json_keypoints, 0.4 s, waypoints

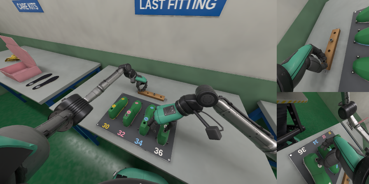R 307 -38 962, 1 1 -100, -19 98 1, 38, tips 15 20 124, 24 74 125, 7 73 125, -10 40 65, -22 40 58. L 625 97 883, 0 0 -100, -51 86 0, 10, tips 15 -32 125, 24 -57 126, 6 -56 126, -10 -40 66, -21 -39 59. Base. Camera 115 17 1356, 71 15 -69, 19 -98 -1
{"right": {"points": [306.2, -39.0, 1082.3, 312.7, -66.4, 962.1, 301.5, -9.1, 962.6], "thumb": [15.5, 19.9, 124.3], "index": [23.7, 73.5, 125.4], "middle": [6.6, 73.0, 124.9], "ring": [-9.9, 40.4, 64.9], "little": [-21.9, 39.6, 57.6]}, "left": {"points": [624.8, 97.4, 1003.2, 617.4, 109.8, 883.1, 632.5, 84.2, 883.2], "thumb": [15.5, -32.1, 124.8], "index": [23.8, -57.3, 125.7], "middle": [6.4, -56.4, 125.7], "ring": [-9.8, -40.5, 65.8], "little": [-21.5, -39.4, 59.2]}, "base": [0.0, 0.0, 0.000]}

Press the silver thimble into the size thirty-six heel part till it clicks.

{"right": {"points": [305.6, -34.3, 1070.1, 312.1, -61.9, 950.0, 301.1, -4.7, 950.3], "thumb": [15.4, 19.7, 124.2], "index": [23.6, 73.8, 125.5], "middle": [6.6, 73.7, 125.0], "ring": [-9.9, 40.5, 65.6], "little": [-20.9, 38.6, 59.8]}, "left": {"points": [624.7, 97.4, 1002.0, 619.9, 105.4, 881.9, 630.0, 88.2, 882.0], "thumb": [16.4, -46.5, 120.8], "index": [22.6, -49.1, 123.4], "middle": [6.1, -51.5, 123.2], "ring": [-9.8, -40.4, 60.7], "little": [-20.4, -39.5, 56.3]}, "base": [0.1, -0.2, -0.001]}
